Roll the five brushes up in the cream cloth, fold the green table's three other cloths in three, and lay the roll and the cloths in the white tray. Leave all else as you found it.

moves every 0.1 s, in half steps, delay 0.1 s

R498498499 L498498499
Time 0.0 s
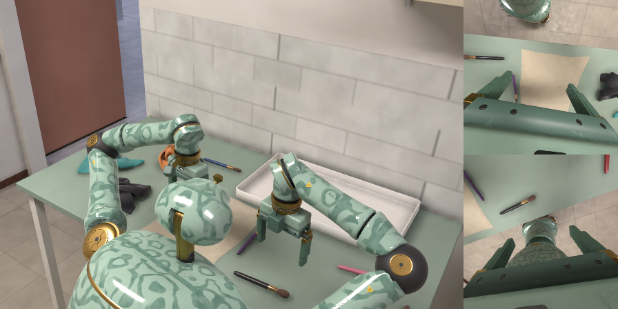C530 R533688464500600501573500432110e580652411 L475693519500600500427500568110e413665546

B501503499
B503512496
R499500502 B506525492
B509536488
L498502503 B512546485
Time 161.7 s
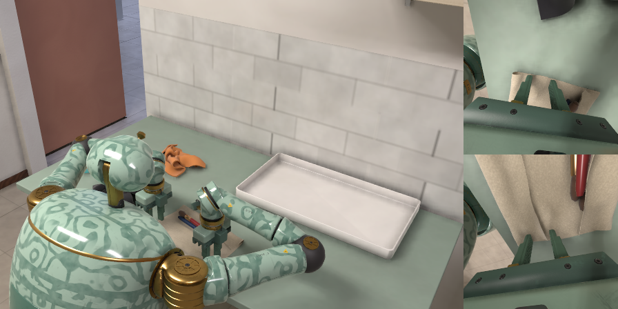C530 R491740513500600499567501574035e551699474 L446740554500600500567500574034e385694593

hold
hold
hold
R498500499500500500494 L500500500500500500494
hold
hold
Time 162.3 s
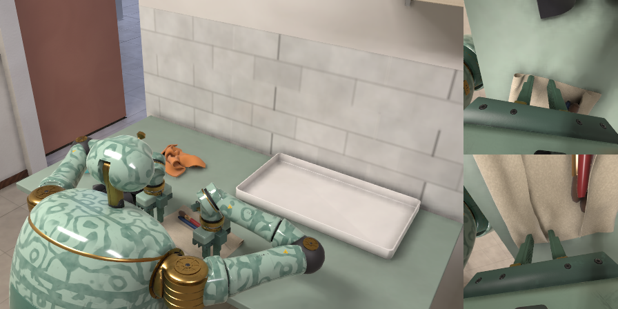C530 R491741513500600500567500574029e551700474 L446741555500600500567500575028e385695593

R501498498
R501498498500500500494 L498498499500500500494
hold
hold
L500500500
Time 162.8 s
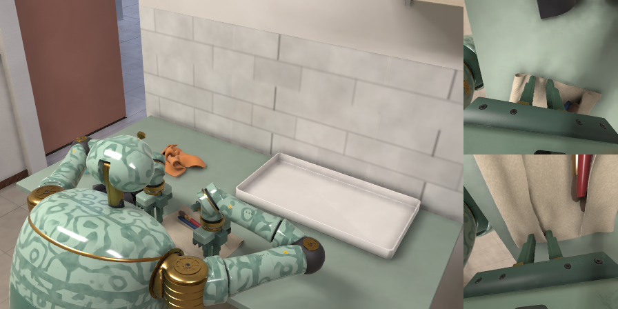C530 R491741513500600499567501574023e551700473 L446741555500600500567501575022e385695593

R498500499500500500493 L500500500500500500494
hold
hold
hold
R500498500500500500495 L500498497500500500494
hold
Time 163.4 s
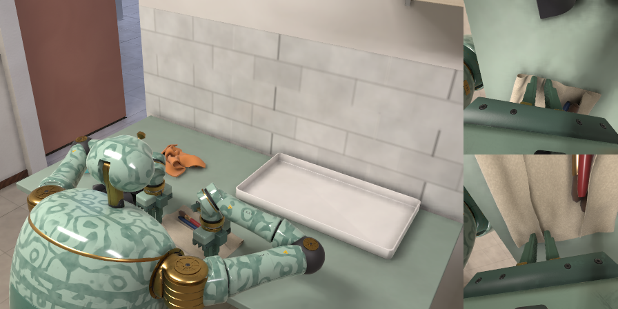C530 R491741513500600499567501574016e551700473 L446741555500600499567501575016e385695593

hold
L500500500
R498500499500500500497 L500500500500500500497
R498500499500500500497
hold
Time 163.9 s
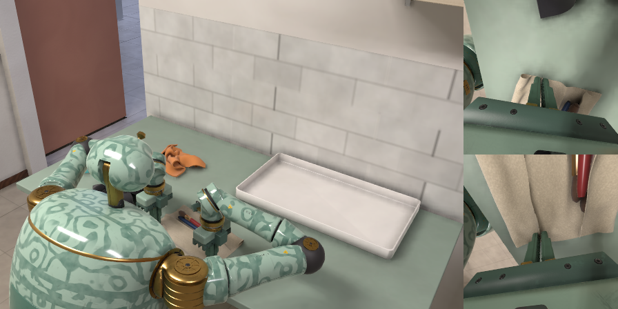C530 R491741513500600499567501574006e551700474 L446741555500600499567501575005e385695593

hold
R500498500501500498495 L498498499501500498495
hold
hold
L500500500
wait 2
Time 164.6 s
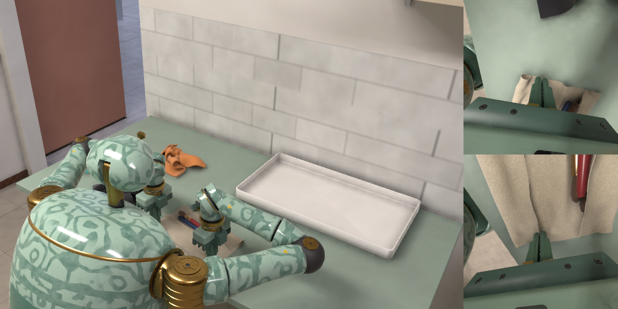C530 R491741513500600500567500574001e550700474 L446741555500600500567500575002e385695593

R498494499 L498492499
R498486499502500501500 L500484497
R500474500 L500474497502502501500
R503462500 L501462498
R503450502 L502450501
R504444505 L502444501
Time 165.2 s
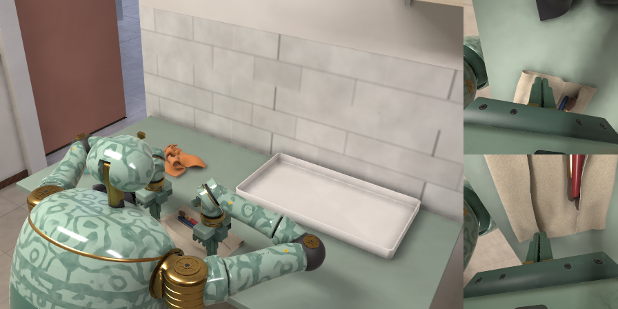C530 R491735513500600501567500574001e551697474 L446735554500600500567500574002e386692593

R505440506 L505438504
R508436506 L508434509
R510436510 L510436510
R512436514 L513436512
R518440519 L518440519
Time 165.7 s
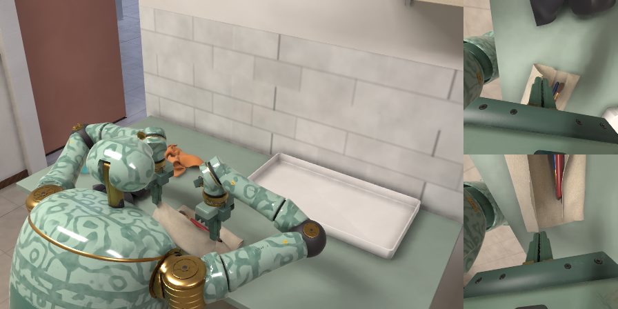C530 R494717516499600500567500574001e549683474 L448717557499600500567500574002e387678591

R522444524 L522444524
R526450529 L526448529500500500500
R529454532500500500500 L528454533
R525466526 L525466526
R518476519 L518478519
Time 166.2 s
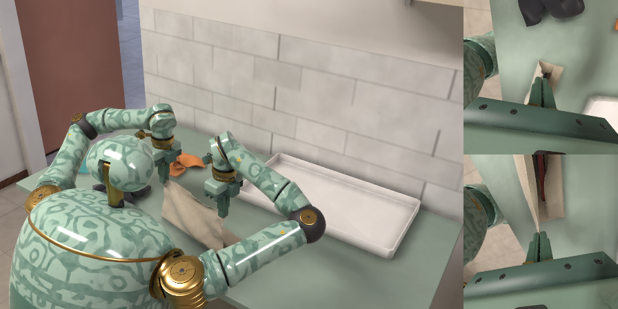C530 R500704522499600500567501574001e548675473 L454704563499600500567501574002e390670589

R508488509 L508488509
hold
hold
hold
hold
